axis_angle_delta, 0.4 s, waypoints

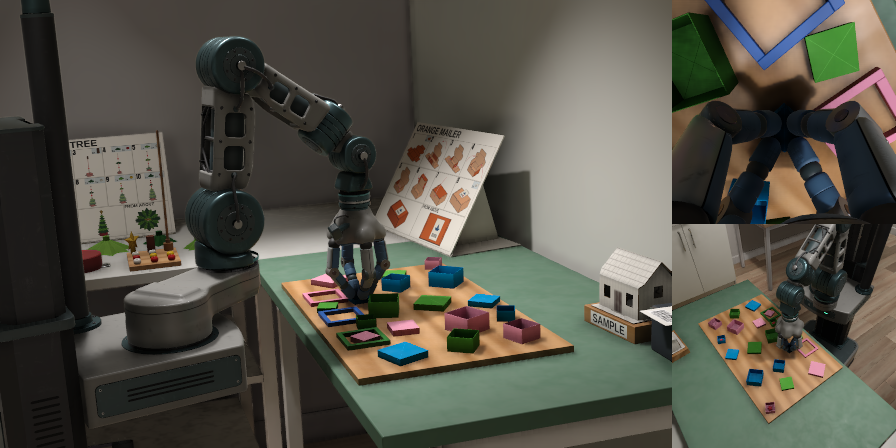R 462 91 38, 0 1 -100, 11 99 1, 16, tips 0 -17 157, 17 0 158, 0 18 158, -18 0 158. Base. Camera -341 -1416 535, 44 87 -21, 89 -46 -6

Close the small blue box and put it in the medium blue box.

position: 0.0 0.0 1.3; rotation: 0.05 0.98 -0.20 0.1; gripper: 0.1; thumb: 0.0 0.3 -0.1; index: -0.5 0.0 -0.3; middle: 0.0 -0.5 -0.3; ring: 0.5 0.0 -0.3
base: 0.0 0.0 0.0
